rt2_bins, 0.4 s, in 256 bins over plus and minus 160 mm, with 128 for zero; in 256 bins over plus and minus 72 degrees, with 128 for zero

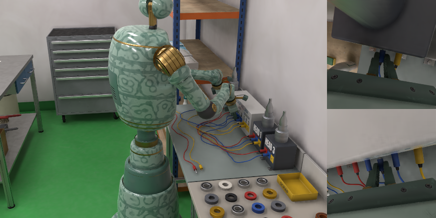R 533 3 58, 41 20 -89, -19 -94 -30, 12. L 590 272 58, 41 25 -88, -19 -92 -35, 12. Base. Camera -473 -1634 908, 30 87 -39, 94 -33 0

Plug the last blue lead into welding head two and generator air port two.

0 136 127 128 127 126 128 254 136 126 128 127 126 127 255 128 128 128
